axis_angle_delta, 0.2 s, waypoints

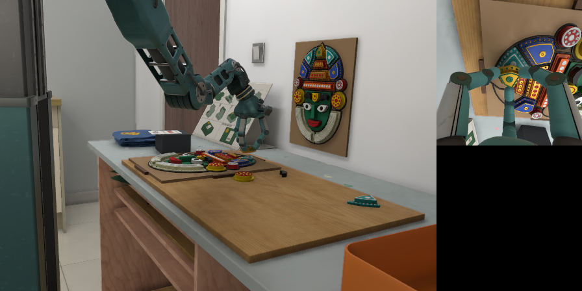R 479 372 75, 0 -1 -100, -98 18 0, 35, tips 0 -26 152, 23 13 152, -22 13 152. Base. Camera 67 -801 302, 25 95 -18, 97 -25 3

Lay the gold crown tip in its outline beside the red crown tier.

position: 0.2 2.9 -0.6; rotation: 0.02 -0.02 1.00 16.5; gripper: 2.0; thumb: 0.0 0.4 -0.1; index: -0.6 -0.2 -0.2; middle: 0.6 -0.2 -0.2
base: 0.0 0.0 0.0
